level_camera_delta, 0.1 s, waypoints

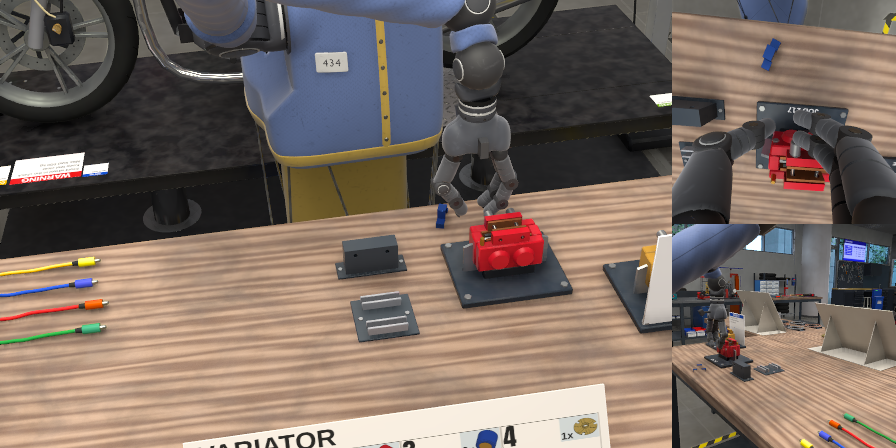R 182 932 1311, 0 100 1, 99 0 16, 23, tips 0 -23 176, 15 21 178, -15 23 178. Camera 1034, -3 59 81, 100 6 0

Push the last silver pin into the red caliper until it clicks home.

R499501493499502500516t500487500i500513500m500507499
